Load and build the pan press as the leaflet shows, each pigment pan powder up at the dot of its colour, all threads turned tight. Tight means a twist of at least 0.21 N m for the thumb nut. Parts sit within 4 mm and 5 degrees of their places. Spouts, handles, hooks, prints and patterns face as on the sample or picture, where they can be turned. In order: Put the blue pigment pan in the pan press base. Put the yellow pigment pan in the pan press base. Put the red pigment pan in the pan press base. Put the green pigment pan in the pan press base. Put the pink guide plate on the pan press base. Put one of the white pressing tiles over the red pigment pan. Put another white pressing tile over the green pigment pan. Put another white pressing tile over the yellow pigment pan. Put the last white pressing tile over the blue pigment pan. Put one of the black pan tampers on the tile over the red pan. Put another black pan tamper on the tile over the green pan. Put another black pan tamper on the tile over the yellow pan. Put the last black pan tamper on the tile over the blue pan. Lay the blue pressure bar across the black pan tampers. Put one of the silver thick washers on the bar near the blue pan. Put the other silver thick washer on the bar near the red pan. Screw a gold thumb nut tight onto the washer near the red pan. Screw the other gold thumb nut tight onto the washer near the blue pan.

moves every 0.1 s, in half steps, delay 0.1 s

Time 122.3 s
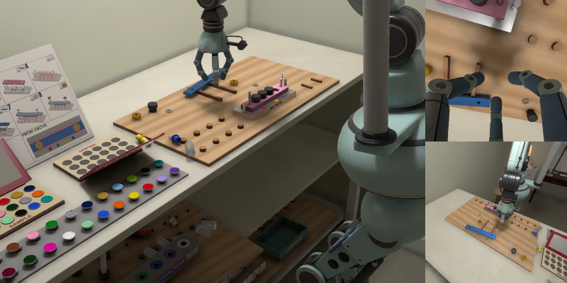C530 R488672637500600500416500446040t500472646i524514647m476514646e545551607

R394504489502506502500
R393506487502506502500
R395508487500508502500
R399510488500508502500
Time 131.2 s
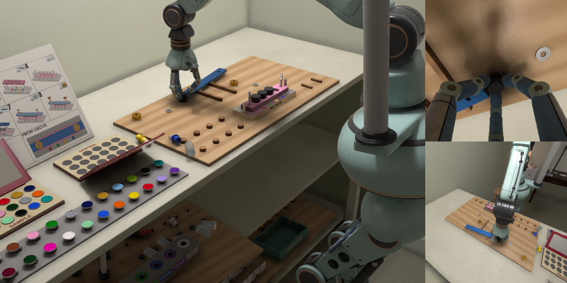C530 R469689648499600500400499504019t500482647i515509647m485509647e531573616

Rm511494494
hold
hold
R503492494507492493500
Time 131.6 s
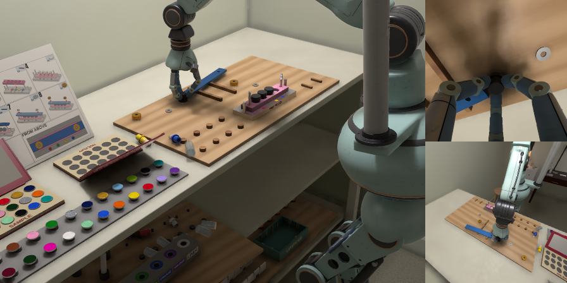C530 R469689648499600500400499504018t500483646i515508647m486508646e531573616

R506484491514482486500
R506484485517478482500
R509490483517478480500
R513492482520478479500
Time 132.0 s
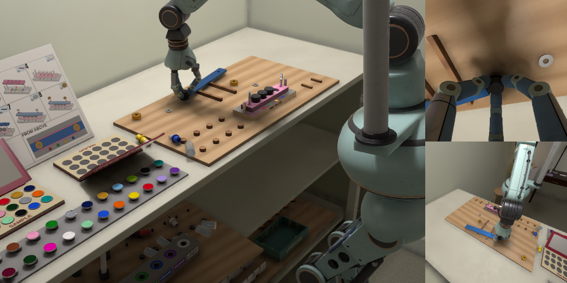C530 R470686646508599510401509492018t500483646i515508647m486508646e529572611

R513494482520480477500
R513494480518480477500
R511496482518480475500
R513498482519480473500
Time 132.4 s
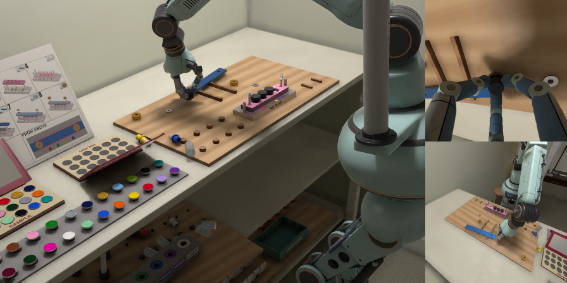C530 R474685642521594526406527479018t500483646i515508647m486508646e525573604

R513498482517480472500
R513498482517482472500
R513500482517482470500
R513500482515482468500
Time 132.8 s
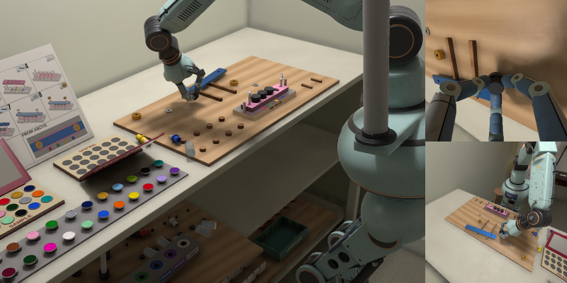C530 R477684639535584542418549471018t500483646i515508647m486508646e521578598

R513502482515484468500
R515502480513484468500
R515502482513484470500
R515502484511486469500
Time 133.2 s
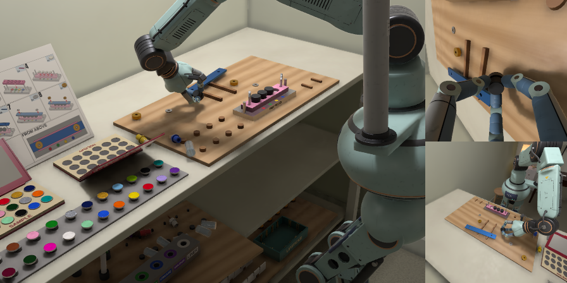C530 R480684636546571554433567468018t500483646i515508647m486508646e517583593

R517504484509488467500
R516506486509488467500
R518506489509488469500
R519508493507490471500
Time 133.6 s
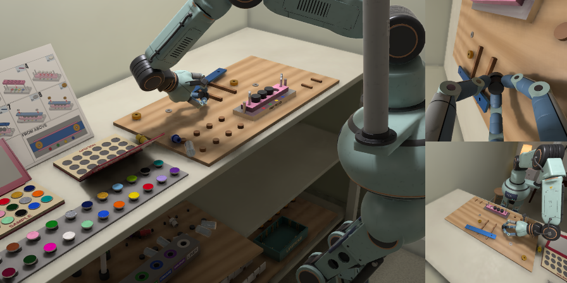C530 R484685633555552565457585468018t500483646i515508647m486508646e513593588

R518508499504492472500
R510506502503494482500
hold
hold
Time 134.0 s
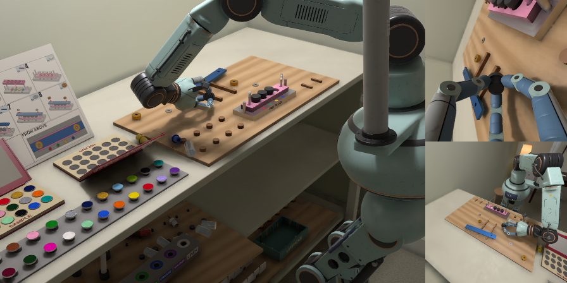C530 R487686633559541570473591469018t500483646i515508647m486508646e512598587

R500510500i489493494m510493495
R500520500
R500520500
R500514500
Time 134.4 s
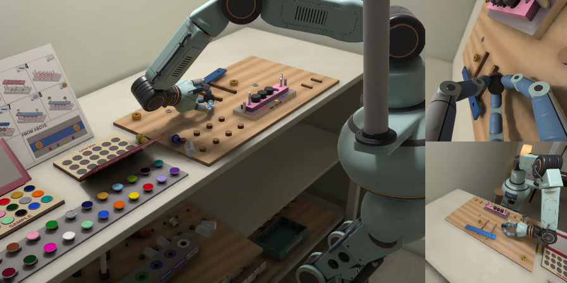C530 R487688633559541570473591469018t500483646i515508647m485508647e511600587

R500510500
R500506500
hold
hold
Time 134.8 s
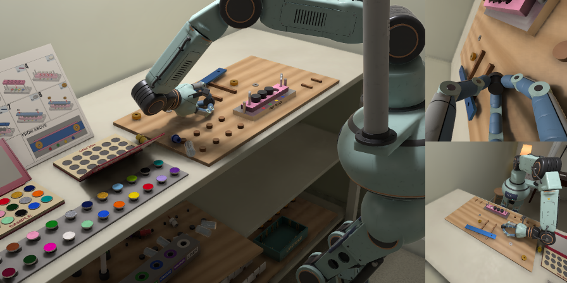C530 R487690633559541570473591469018t500483646i515508647m485508647e511601587

Rt500507497i492494495m508495496
Rt500502499i497498499m503498499
Rt500499500i501501500m499501500
Rt500497500i503502500m497502500
Rt500495500i504503500m496502500
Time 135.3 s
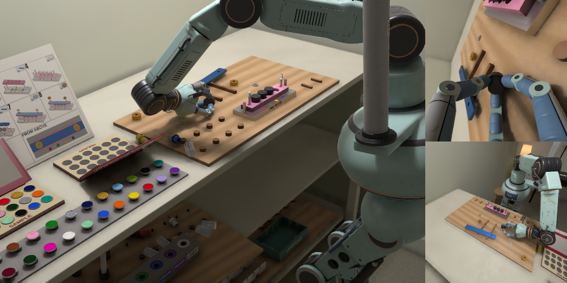C530 R487690633559541570473591469020t500482647i516509647m485509647e511601587

Rt500492500i507504500m493504500
Rt500495500i505503500m495503500
Rt500498500
hold
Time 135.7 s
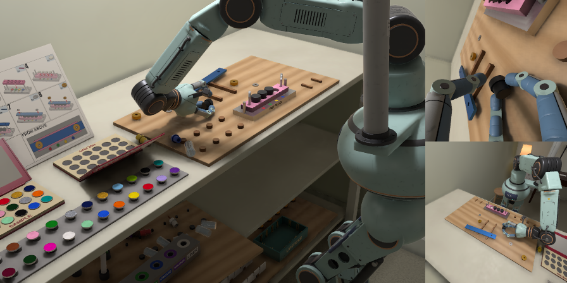C530 R487690633559541570473591469034t500474647i522513647m479512647e511601587

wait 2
Ri499500500
Rt500492500i506504500m493504500
hold
R500498500i506503500
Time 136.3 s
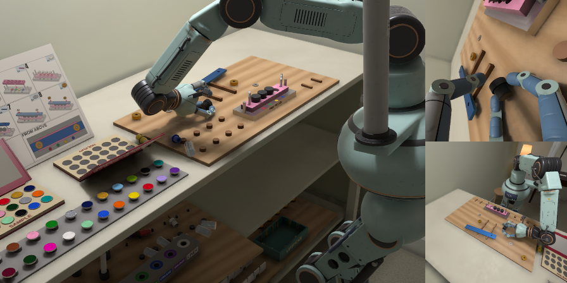C530 R487690633559541570473591469037t500474647i523513647m477513647e511601587

R500496500i505503500
R502494500495500503500i504503500
R502492500484500514500i502501500
R504490503474498522500i500501500
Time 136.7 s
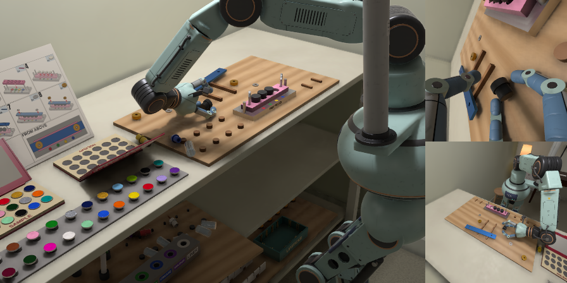C530 R488689632558544568471590466051t500467647i529517647m471516647e512596588

R503488505470498524500i499499500
R504490503470498524500
R502490502470498524500
R504490503468498523500
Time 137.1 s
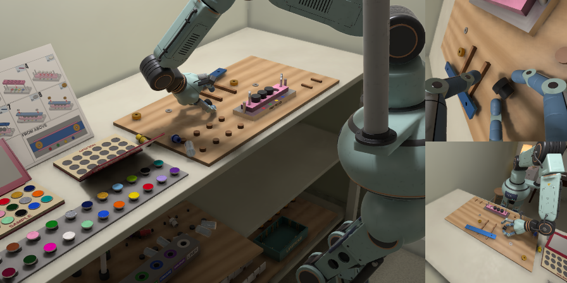C530 R488688633547567557458574448050t500467647i529516647m471516647e518580592

R504490503468498525500
R503492505470498526500
R503496505470498524500
R504498503468498523500
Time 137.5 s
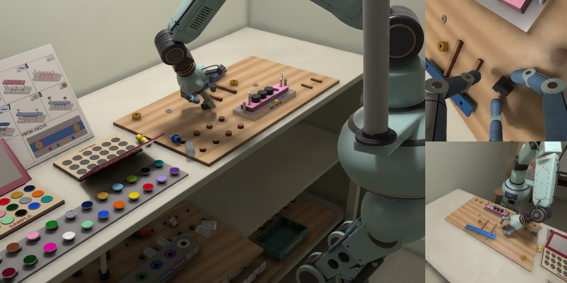C530 R488686633534584543448555434050t500467647i529516647m471517647e525570596

R504498503468498525500
R506498503468498525500
R506500503468498523500
R504500503470498524500
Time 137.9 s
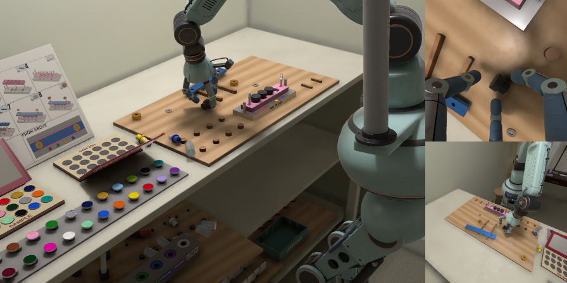C530 R488686633515597519442524423050t500467647i528516647m471517647e535560604

R503500505470498524500
R504500503475498520500
R500500502486500512500
hold
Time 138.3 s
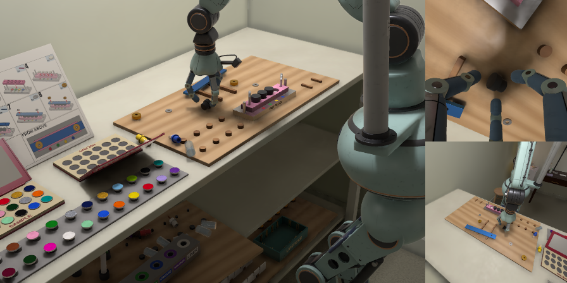C530 R488686633501600501441502420050t500467647i528516647m471517647e539557609

R500500500498500500500
hold
hold
R498508502502506500500
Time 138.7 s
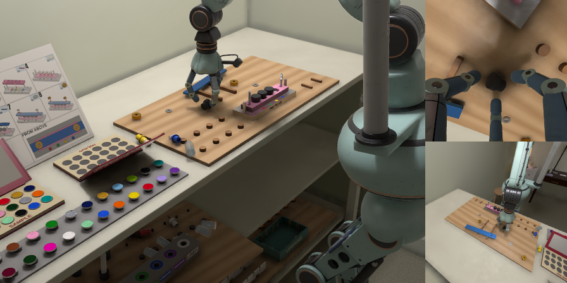C530 R488686633500600499441499420050t500467647i528516647m471517647e540557610

R497514506502510500500
R499518504502508500500
R500516502
R500512500
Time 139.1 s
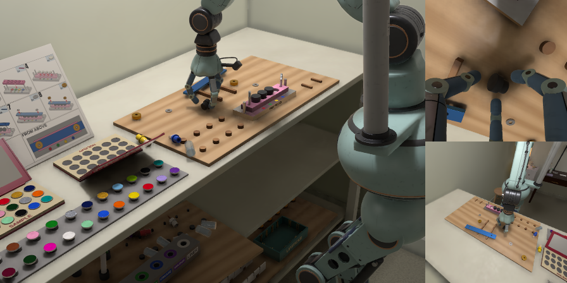C530 R488689634499600500436500423050t500467647i528516647m471517647e538559610

R500508500
hold
hold
hold
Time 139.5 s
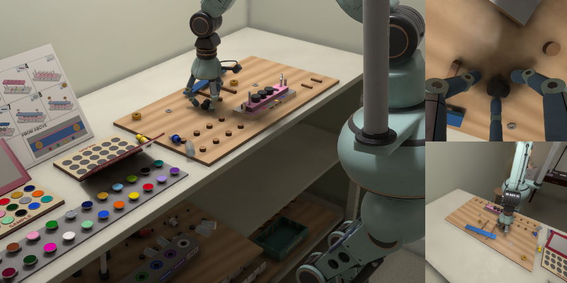C530 R488691634499600500436500423050t500467647i528516647m471517647e538560610

Rt500505500i496498500m505497500
hold
Rt500505500i496498500m505497500
Rt500505500i496498500m505497500
Rt500505500i496498500m505497500
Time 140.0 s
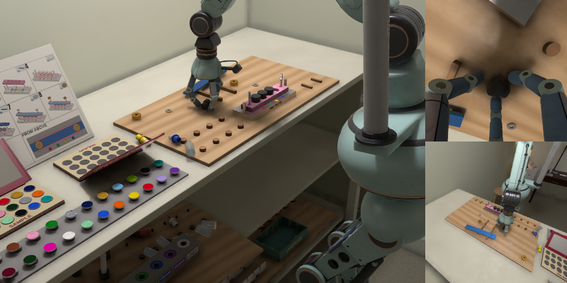C530 R488691634499600500436500423040t500472647i525514647m476514647e538560610

Rt500505500i496498500m505497500
Rt500505500i496498500m505497500
Rt500505500i496497500m505497500
Rt500505500i496497500m505497500
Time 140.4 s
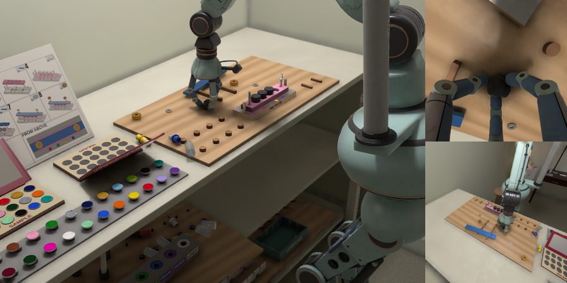C530 R488691634499600500436500423027t500479647i520512647m482510647e538560610

Rt500505500i496497500m506497500
Rt500505500i500501500m501500499
Rt500505500
Rt500505500i500501499
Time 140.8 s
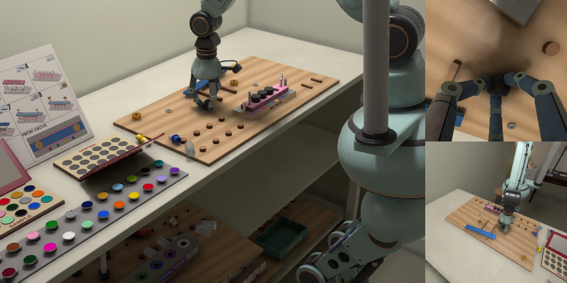C530 R488690634499600500436500423022t500484647i520511647m483509648e538560610

Rt500502499i494497498m507496498
Rt500504497i489493495m512493495
Rt500507495i485491493m515491493
Ri486493494m514493494
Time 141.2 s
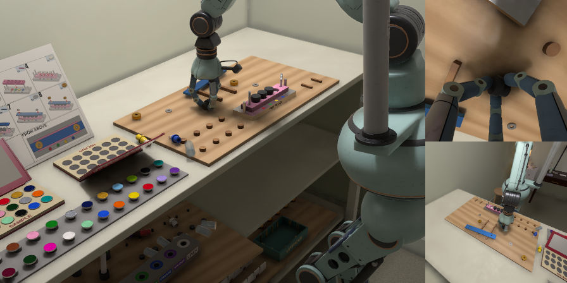C530 R488691634499600500436500423019t500485646i519509646m484508647e538560610

Rm513494494
Ri487495495m513495494
hold
hold
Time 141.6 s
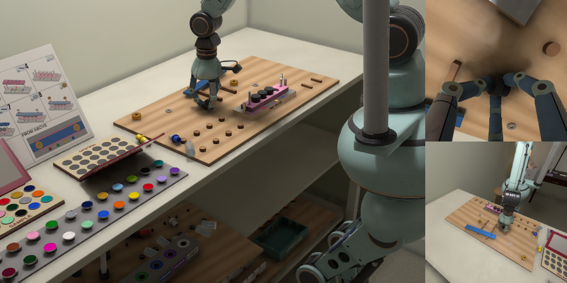C530 R488691634499600500436500423019t500486646i519509647m485508647e538560610

R498494498507500491500
R498490498517500484500
R498488498523502481500
R498490498525502480500
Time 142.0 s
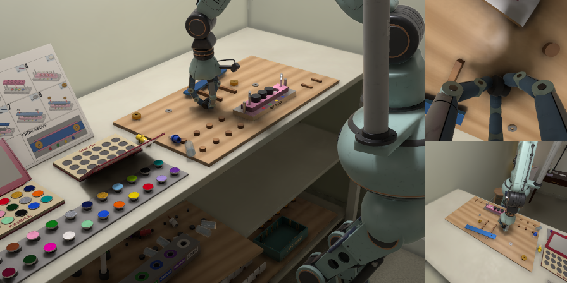C530 R488689634508599510437513424019t500486646i519510647m485508647e536560607

R496492499526500478500
R496494499526500476500
R498496498528500476500
R498498498528500476500
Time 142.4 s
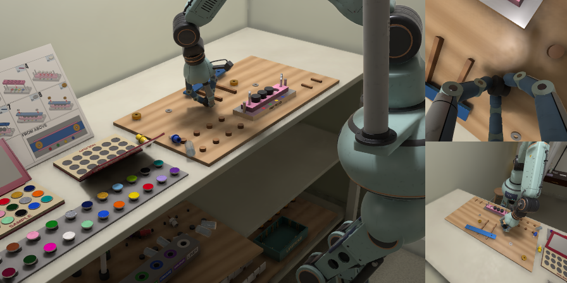C530 R488688634523594526440535428019t500486646i519510647m485508647e531563603

R496498497528500476500
R497498495528502476500
R499498496530500476500
R498500498530500476500
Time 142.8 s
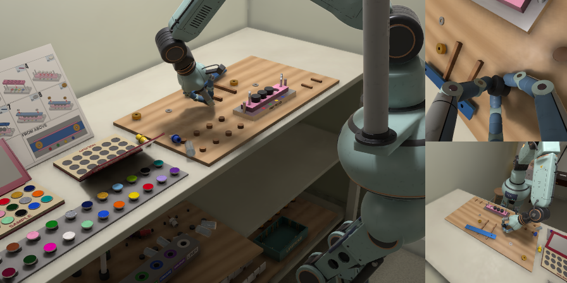C530 R488687634540579547449562440019t500486646i519510647m485508647e522574595

R498498498528500478500
R498498498526500478500
R500500498526502478500
R500502498525502480500
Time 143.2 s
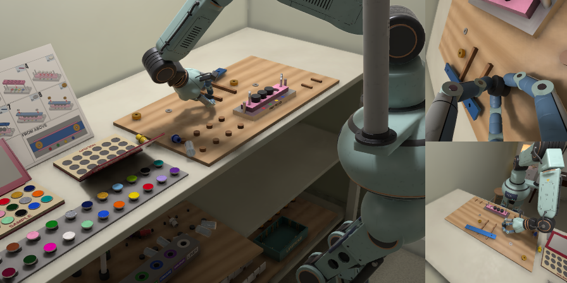C530 R488686634552560561461580454019t500486646i519510647m485508647e516585591

R502502500523500481500
R504502501521500483500t500507497i486495494m514496494
R502502500512500488500
hold
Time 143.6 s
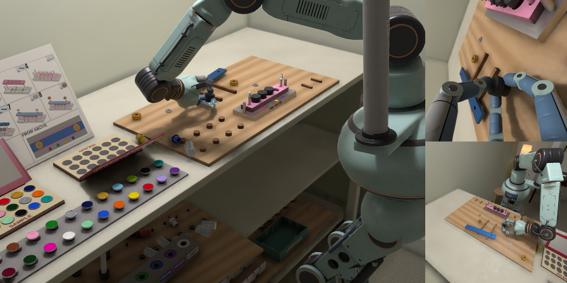C530 R489686634558545568470589466019t500486646i519510647m485508647e513593589

hold
hold
R500510500
R500520500
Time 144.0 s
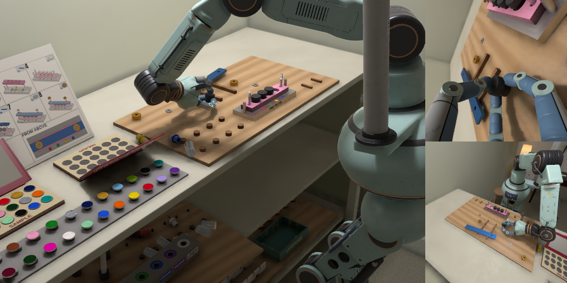C530 R489687634558544568471590467019t500486646i519510647m485509647e512595588

R500520500
R500516500
R500510500
R500506500
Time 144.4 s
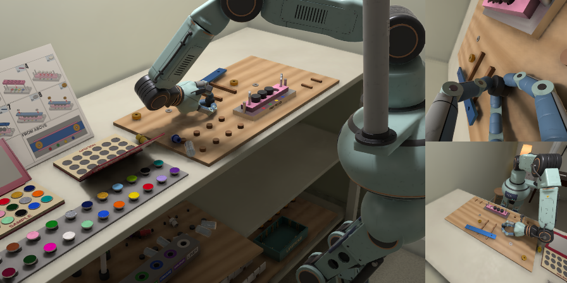C530 R489690634558544568471590467019t500486646i519510647m485509647e512598588

hold
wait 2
Rt500503498i493497497m507498497
Rt500501500i499500500m501500500
Rt500498500i502501500m498501500
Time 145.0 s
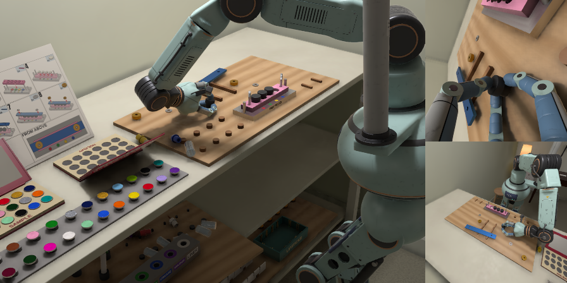C530 R489690634558544568471590467020t500486646i519510647m484509647e512598588

Rt500496500i503502500m497502500
Rt500490500i506504499m493504499
hold
Ri501502500m496502500
